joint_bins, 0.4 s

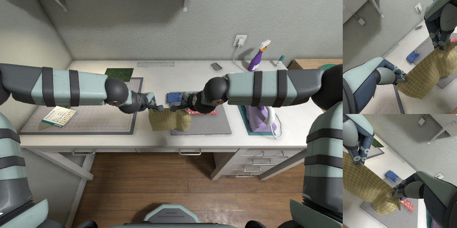R joints 118 25 64 113 53 24 -3, 531 -48 344, 9 21 -97, 100 1 10, 0, tips 12 35 106, 19 41 105, 3 40 106, -10 38 102. L joints 125 27 52 115 43 21 -3, 530 73 342, 8 -22 -97, -100 2 -8, 0, tips 12 -37 105, 18 -44 106, 3 -41 107, -11 -38 102. Torso joints 811. Base. Head 0 52. Camera 130 0 817, 61 0 -79, 0 -100 0

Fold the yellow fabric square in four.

130 161 122 138 119 125 102 0 128 128 128 128 128 128 128 128 128 128 128 128 123 97 138 113 138 124 151 0 128 128 128 128 128 128 128 128 128 128 128 128 128 128 128 128 128 128
